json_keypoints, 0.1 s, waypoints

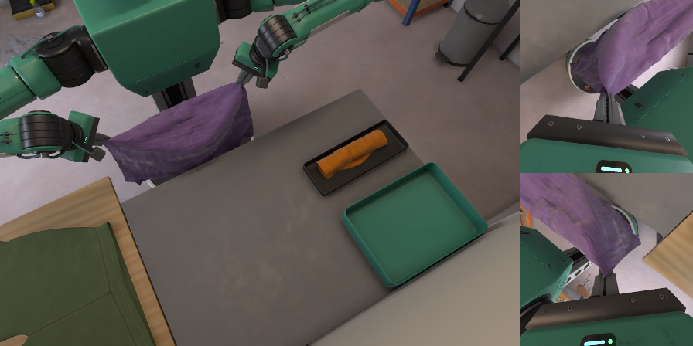R 288 -255 985, -31 34 -89, 58 -67 -46, 2. L 296 147 984, -32 -35 -88, -58 -66 47, 2. Base. Camera 899 -113 1767, -38 19 -91, 49 87 -2
{"right": {"points": [325.5, -296.7, 1091.2, 281.9, -248.2, 990.0, 294.4, -262.7, 979.9]}, "left": {"points": [333.6, 188.7, 1089.5, 289.1, 139.4, 988.9, 302.1, 154.1, 978.4]}, "base": [0.0, 0.0, 0.000]}

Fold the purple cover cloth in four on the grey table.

{"right": {"points": [325.9, -297.0, 1091.7, 282.5, -248.7, 990.2, 294.1, -262.3, 980.8]}, "left": {"points": [333.9, 188.6, 1089.9, 288.9, 138.9, 989.7, 302.7, 154.4, 978.6]}, "base": [-0.1, -0.6, 0.000]}
